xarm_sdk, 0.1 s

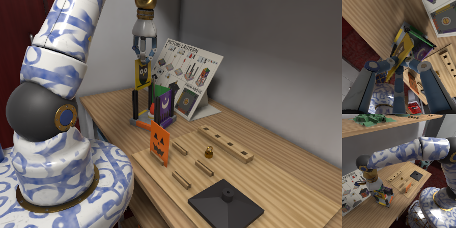R 445 361 254, -2 4 -100, 42 -91 -5, 0, tips 0 -9 147, 6 4 146, -6 4 146. Base. Camera 36 -435 496, 50 73 -46, 84 -54 5
arm.set_servo_cartesian([444.9, 361.4, 253.8, -177.4, 0.0, 24.9])
arm.set_gripper_position(0)
arm.move_thumb(0.0, -8.9, 147.1)
arm.move_index(5.6, 4.1, 145.6)
arm.move_middle(-6.2, 4.0, 146.2)
base.move(0.0, 0.0, 0.0)

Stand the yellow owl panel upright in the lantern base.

arm.set_servo_cartesian([445.0, 361.1, 248.0, -177.4, 0.0, 25.0])
arm.set_gripper_position(64)
arm.move_thumb(-1.0, 10.1, 136.1)
arm.move_index(-9.4, -11.7, 132.6)
arm.move_middle(8.9, -11.9, 133.1)
base.move(0.2, 0.0, 0.0)
